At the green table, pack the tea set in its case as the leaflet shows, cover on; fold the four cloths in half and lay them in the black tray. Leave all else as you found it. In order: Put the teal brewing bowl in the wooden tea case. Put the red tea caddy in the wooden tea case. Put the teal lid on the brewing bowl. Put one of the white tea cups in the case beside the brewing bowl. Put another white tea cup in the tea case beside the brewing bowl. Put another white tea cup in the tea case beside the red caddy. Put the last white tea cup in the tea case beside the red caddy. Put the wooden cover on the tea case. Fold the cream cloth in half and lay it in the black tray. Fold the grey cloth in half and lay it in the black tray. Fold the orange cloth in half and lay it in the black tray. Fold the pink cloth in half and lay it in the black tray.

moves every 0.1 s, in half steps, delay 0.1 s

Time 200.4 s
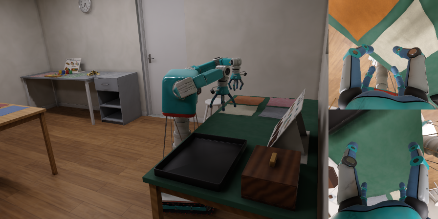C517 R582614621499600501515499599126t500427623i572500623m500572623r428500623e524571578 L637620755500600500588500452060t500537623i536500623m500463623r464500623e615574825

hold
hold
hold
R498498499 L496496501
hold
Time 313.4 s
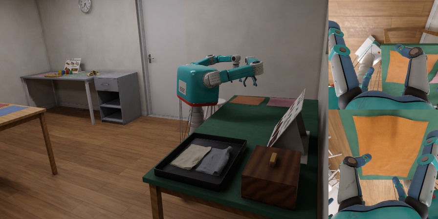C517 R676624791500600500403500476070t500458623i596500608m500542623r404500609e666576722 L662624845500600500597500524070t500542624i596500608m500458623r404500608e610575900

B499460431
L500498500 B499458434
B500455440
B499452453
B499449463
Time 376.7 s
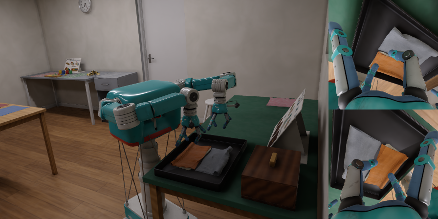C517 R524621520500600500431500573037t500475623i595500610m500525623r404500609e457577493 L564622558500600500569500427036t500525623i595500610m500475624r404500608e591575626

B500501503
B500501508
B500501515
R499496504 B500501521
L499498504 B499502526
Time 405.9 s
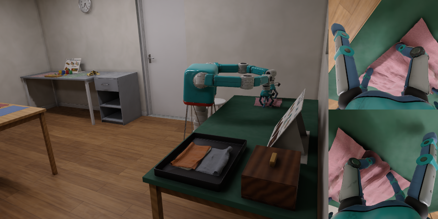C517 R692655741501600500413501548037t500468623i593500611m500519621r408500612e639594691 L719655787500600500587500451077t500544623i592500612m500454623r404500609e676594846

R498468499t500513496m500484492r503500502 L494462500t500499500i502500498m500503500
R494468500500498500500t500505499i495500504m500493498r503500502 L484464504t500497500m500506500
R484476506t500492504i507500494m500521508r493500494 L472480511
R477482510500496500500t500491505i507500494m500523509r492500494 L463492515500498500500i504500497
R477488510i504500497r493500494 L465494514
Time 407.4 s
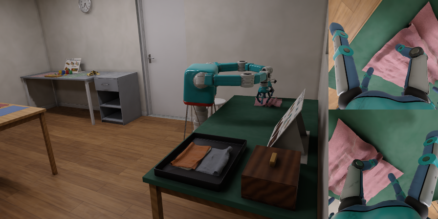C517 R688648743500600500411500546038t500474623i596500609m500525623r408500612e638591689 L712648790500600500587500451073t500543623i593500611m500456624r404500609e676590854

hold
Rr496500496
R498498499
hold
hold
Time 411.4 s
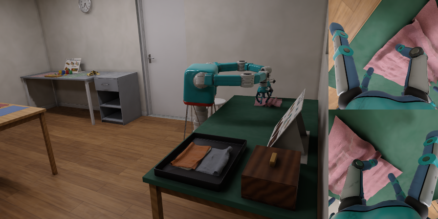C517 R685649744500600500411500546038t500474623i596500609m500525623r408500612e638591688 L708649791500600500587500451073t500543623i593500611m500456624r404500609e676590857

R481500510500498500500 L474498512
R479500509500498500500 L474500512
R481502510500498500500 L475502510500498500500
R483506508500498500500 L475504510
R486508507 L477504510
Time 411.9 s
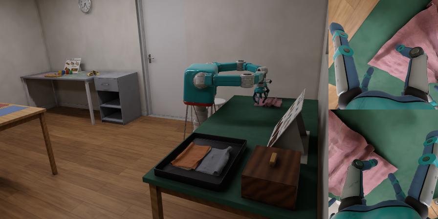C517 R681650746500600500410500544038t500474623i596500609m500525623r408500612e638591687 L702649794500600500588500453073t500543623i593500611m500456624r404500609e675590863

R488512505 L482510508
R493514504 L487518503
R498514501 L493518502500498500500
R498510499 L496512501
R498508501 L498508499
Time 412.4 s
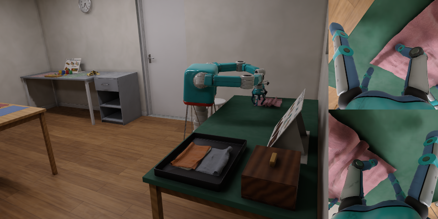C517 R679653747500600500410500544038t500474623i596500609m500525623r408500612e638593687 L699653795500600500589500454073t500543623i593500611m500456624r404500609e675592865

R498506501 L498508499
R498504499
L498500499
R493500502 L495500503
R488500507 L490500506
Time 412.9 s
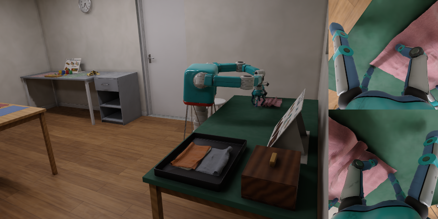C517 R678655747500600500410500544037t500474623i596500609m500525623r408500612e638594687 L698655795500600500589500454073t500543623i593500611m500457624r404500609e675593865

R479500511 L485500509m500500499
R474500514t500502499m500502501 L483500510
R471500515499502502500 L480500511
R471500515m500503501 L480500513502500501500m500499500
R473500516t500502499 L480498513t500497499
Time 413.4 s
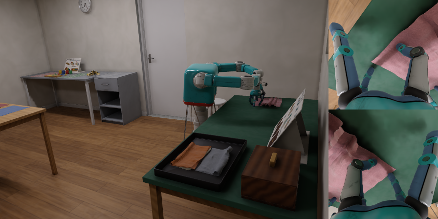C517 R674655750500600500411500545037t500473623i596500609m500524622r408500612e637594687 L695655797501600499589499454074t500545623i593500611m500458623r404500609e674593867

R471500515500502500500 L480498511t500496499
R471500515m500505502 L480500511
R471500515 L480498511t500497500
R471500515t500501500m500506502 L480498511
R473500516500500500500m500508502 L483498510
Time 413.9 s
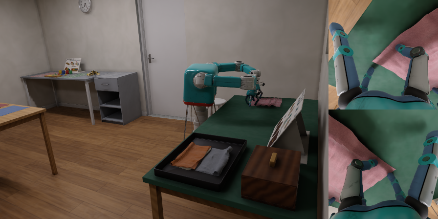C517 R667655753500600500411500546034t500475622i596500609m500522622r408500612e638594687 L690655800500600500589500453071t500543623i593500611m500458623r404500609e673592871

R478500513500502500500t500501501m500508503 L485498509
R481500510m500509503 L488500507
Rm500510503
Rm500507502
hold
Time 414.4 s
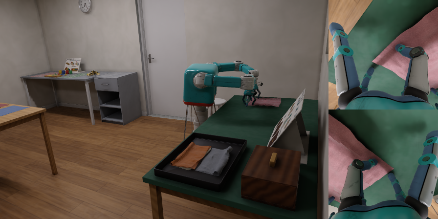C517 R663655756501600500412501547039t500474624i596500609m500526623r408500612e638595688 L687655802501600500589499454072t500543623i593500611m500458623r404500609e672592873

Rt500502499m500506501
Lm500499501
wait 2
R495500503
hold
Rm500505501
Lm500498500
Rm500504501
hold
Rm500503501 Lt500498501m500497501
hold
Rm500502502 L498500501m500497500
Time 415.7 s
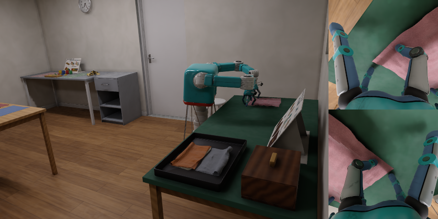C517 R663655756501600500412501547040t500474623i596500609m500527623r408500612e638595688 L687655802500600500589500454071t500542624i593500611m500458623r404500609e672592873

hold
hold
Lm500501500
Rm500503501 Lt500499499
Rt500499500 Lm500502500
Rm500503501
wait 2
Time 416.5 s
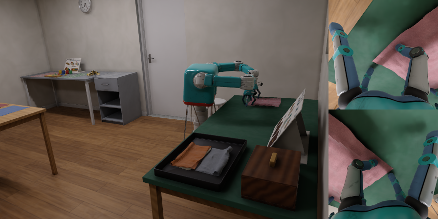C517 R663655756500600500412500547038t500475623i596500609m500526624r408500612e638595688 L687655802500600500589500454073t500543623i594500611m500456623r404500609e672592873

Lt500498500m500502500
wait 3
Rm500503500
hold
hold
R498492501 L500492500m500503500
R498482501m500502501 L498482499
R498480499m500499500 L498480499t500499500m500501500
Lt500501500m500499500
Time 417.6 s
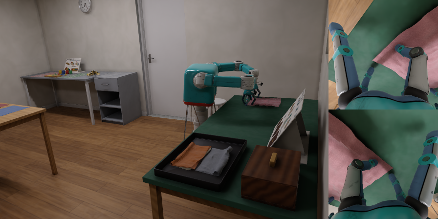C517 R663654756500600500412500547040t500475623i596500609m500528623r408500612e638594688 L687654802500600500589500454070t500541623i594500611m500458623r404500609e672591873

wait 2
Rm500499500
Li503500497
Rt500498500m500501500 Lt500499500m500501500
R505490497 L505488497t500491500m500509500
R515476491 L515476491t500488500m500512500
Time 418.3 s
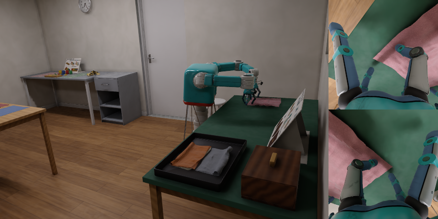C517 R662653756500600500412500547039t500474623i596500609m500526623r408500612e638593688 L687653802500600500589500454071t500542623i594500611m500458623r404500609e672591873

R526474486500498500500 L524474486t500488500m500512500
R534480482 L534480482t500495499i502500498m500508498
R538486479 L538486479t500484494i501500500m500524491r502500502
R539490477500498500500 L538490479t500495499i503500498m500507498r501500500
R538492479 L538492481t500487495i501500499m500517493r502500502
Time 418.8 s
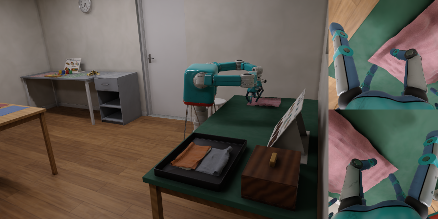C517 R671648751500600500411500546042t500473623i596500609m500527623r408500612e638590687 L696648797500600500589500454030t500523620i593500611m500480619r405500609e674589866

R538490479 L540490481t500506503i502500498m500490504r498500498
R538492479 L540490481t500507503i502500498
R538492479 L540492481m500488505r497500497
R533494484 L535494486
R526494488 L525496490i503500497r497500497
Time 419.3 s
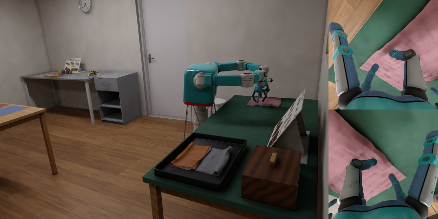C517 R682646746500600500411500545042t500473623i596500609m500527623r408500612e638590688 L706646792500600500589500454039t500527623i594500611m500474622r406500610e676589859

R514496493 L516496494
Li503500497
R500498500 Li502500498
L498498499498500499500
hold
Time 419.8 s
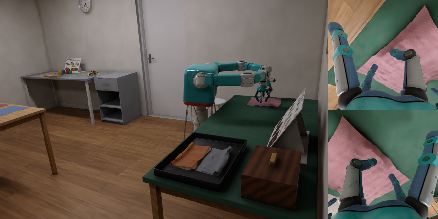C517 R686646744500600500411500545042t500473623i596500609m500527623r408500612e638590689 L710646791500600501589500454042t500528623i594500611m500473623r406500610e676589855

hold
R498500501 L498498499i502500498
R496504501500502500500 L498504499500502500500
R496510501 L496512499
R496514501500504500500 L497516497500502500500i502500498
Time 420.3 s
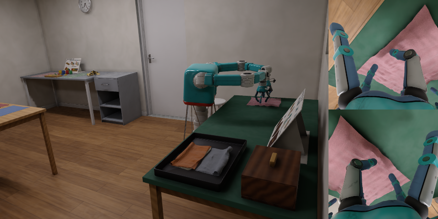C517 R685647744500600500411500546042t500473623i596500609m500527623r408500612e638590689 L710647791500600500588500453042t500528623i593500611m500473623r406500610e676590856

R496518501 L497516497
R496518501500502500500 L498518499500502500500
R498518501500502500500 L500518500i502500498
R498518499 L500518500
R498516499 L498516499i502500498
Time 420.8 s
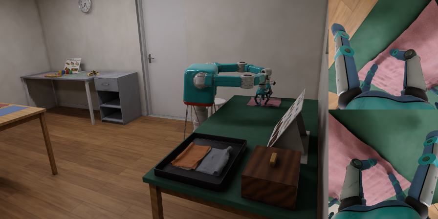C517 R685653745500600500412500548042t500473623i596500609m500527623r408500612e638593689 L710653790500600500588500452042t500528623i592500613m500473623r405500610e676592855

R498510499 L498512499
R498504499
L498500501
R500502500
hold
Lt500499500i506500495r498500498
Rt500504500m500496500 Lt500495500m500504500
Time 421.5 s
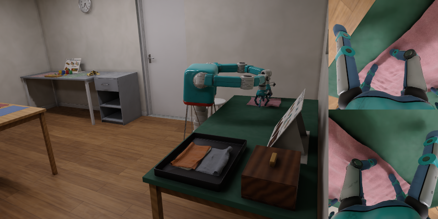C517 R685655744500600500412500548041t500473623i596500609m500527623r408500612e638594689 L710655790500600500587500452042t500528623i591500613m500473623r405500610e676594855

hold
Rt500504500 Lt500495500
Rt500505500m500495500 Lt500494500m500505500
Lt500494500m500505500
Rt500505500m500499500 Lt500494500m500505500
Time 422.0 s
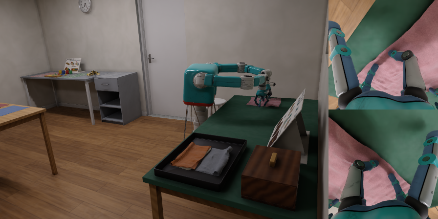C517 R685655745499600500412499548035t500478623i596500609m500526623r408500612e638594689 L710655790500600500587500452035t500523624i596500609m500475623r406500610e676594855

Rt500505500m500501500 Lt500493499m500506500
Rt500505500 Lt500493499m500506499
Rt500505500 Lt500493499m500507499
Rt500506500 Lt500494499m500502499
Rt500506500 L500502500t500495500
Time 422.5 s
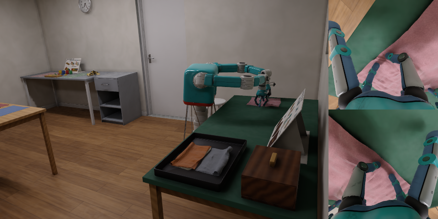C517 R685655744500600500412500548031t500484624i596500609m500528623r408500612e638594689 L710655790500600500587500451021t500513623i596500609m500479624r406500610e676594855

Rt500503498m500497499 Lt500495500
Rt500507496i498500502m500490497r497500498 Lt500495500m500501500
Rt500510494i495500504m500485495r501500501 Lt500495500
Rt500508496i495500504m500487496r504500503 Lt500494500
Ri495500504r506500505 Lt500498499m500503499
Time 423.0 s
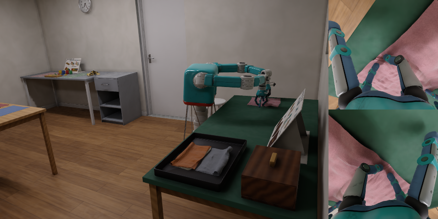C517 R685656744500600500412500548010t500494619i592500612m500517620r408500612e638595689 L710655790500600500587500452017t500508624i596500609m500478624r406500610e676594854

Ri495500504r506500504 Lt500494497i499500501m500509497r499500499
Rt500501501i495500504m500498500r505500504 Lt500491494i496500503m500514494r502500502
Ri494500504m500498500r504500503 Lt500491495i493500505m500513495r505500504
Rt500497504i508500494m500504504r490500492 Lm500508497r506500505
Rt500499503m500503504 Li495500504r506500504
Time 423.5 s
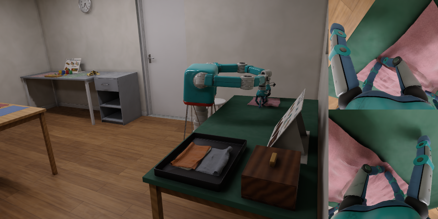C517 R685656744500600500412500548005t500495620i586500616m500513619r414500617e638595689 L710656790500600500587500452001t500502621i591500613m500488620r409500613e676594855

R498496499t500500503m500502503 Li494500504r505500503
Rt500502502m500499502 Lt500496498r504500503
R498498499t500503501m500498501 Li494500504r506500503
R498498499t500504501m500497501 Li494500503m500505498r505500503
R498492501t500505500m500495500 Li494500503r503500502
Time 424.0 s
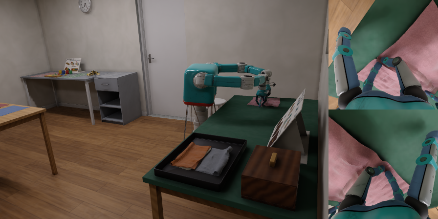C517 R685655744500600500412500548005t500497624i596500609m500515623r405500610e638594689 L710656790500600500587500452001t500502621i583500618m500488620r417500619e676594855

R498486501m500495500 Lt500495498i494500503r503500502
R498486499m500494500 Li495500502r502500501
Rm500494499 Lm500506497r501500500
R500496500m500493499 Lt500495497m500507497
Rm500492499 Lr501500500
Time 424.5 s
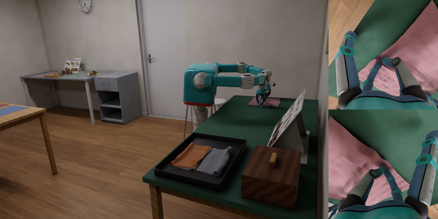C517 R685653744500600500412500548000t500499624i596500609m500510624r405500610e638593689 L710655790500600500587500452001t500501621i575500621m500487621r421500620e676594855

Rt500500498m500496498 Lr503500501
Rt500499498m500497498r499500499
Lt500494496i501500500m500509496
R498496501t500496500m500502500 Lt500485489i504500498m500522486r498500499
R498494501t500486501m500511500r498500498 Lt500476478m500533472
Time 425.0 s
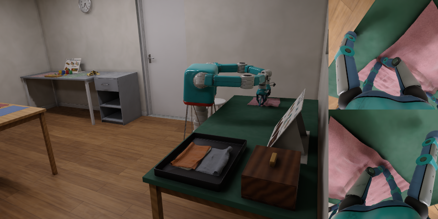C517 R685653744500600500412500548000t500496624i596500609m500508624r405500610e638593689 L710656790500600500587500452000t500501621i576500621m500488621r423500621e676594855

R498492501t500481500m500519500 Lt500473475i501500500m500536467r499500500
R496492501t500480499m500518499 Lt500474475i499500501r501500501
R496492501 Lr503500501
R495492503 Li498500501
R493494502m500503500
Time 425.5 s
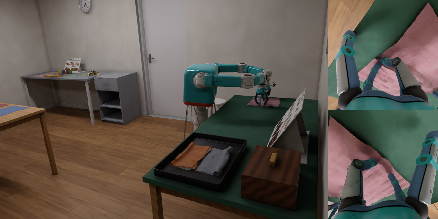C517 R684652745500600500412500548039t500473623i596500609m500526623r405500610e638593689 L710656790500600500587500452000t500501621i577500621m500488620r423500621e676594855

R493498502
R495500503
R497500503
R498504501 Li499500500
R498508499
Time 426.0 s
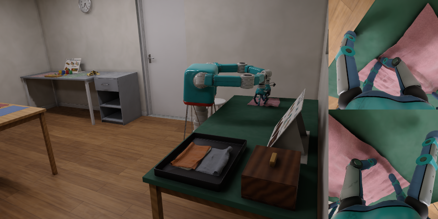C517 R683652745500600500412500548042t500472623i596500609m500528623r405500610e638593689 L710656790500600500587500451000t500501621i576500621m500488620r424500621e676594855

R498508499
R498508499
R498508499
R498506499
R498504501
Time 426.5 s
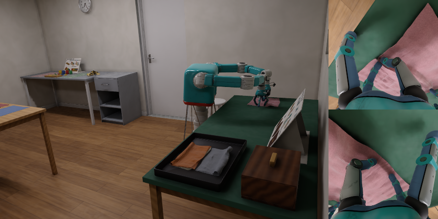C517 R683655745500600500412500548042t500472623i596500609m500528623r405500610e638594689 L710656790500600500587500451000t500501621i575500622m500488620r424500621e676594855

R498504501
R500504500m500501501
hold
Rm500501501
L500498500
Rt500502500m500499501
Rt500504500m500497501
Rm500496501
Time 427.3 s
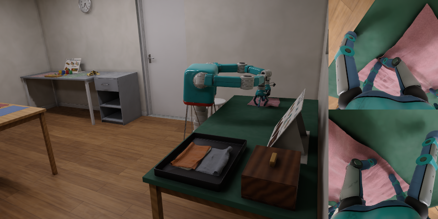C517 R683655745500600500412500548042t500473623i596500609m500528623r405500610e638594689 L710656790500600500587500451000t500501621i575500622m500488620r424500621e676594854

Rt500505500
Rt500505500m500501500
R500506500t500505500m500501500
Rt500505500
Rt500505500
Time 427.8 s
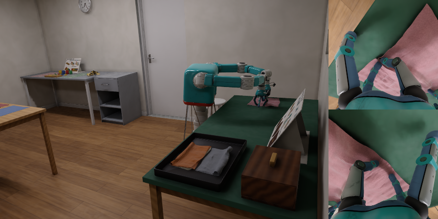C517 R683655745500600500412500548036t500479623i596500609m500528623r405500610e638594689 L710656790500600500587500451000t500501621i575500622m500488620r424500621e676594854

Rt500502499m500499500
Rt500505497i499500500m500493498r500500499
Rt500509496i497500503m500487496r502500502
Ri495500504r505500504
Ri495500504r506500504
Rt500504499i495500504m500495499r506500504
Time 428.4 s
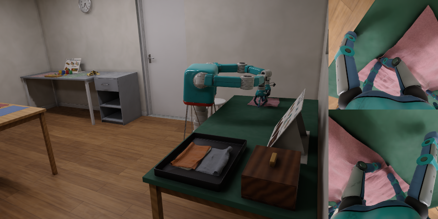C517 R684656745500600500412500548021t500486621i593500611m500520620r408500612e638595689 L710656790500600500587500451000t500500621i575500622m500488620r424500621e676594854

Ri495500504m500495499r506500504
Rt500503499i494500504r506500504
Ri494500504m500495499r506500503
Rt500502500i495500503r505500503
Rt500502500i495500503r504500502
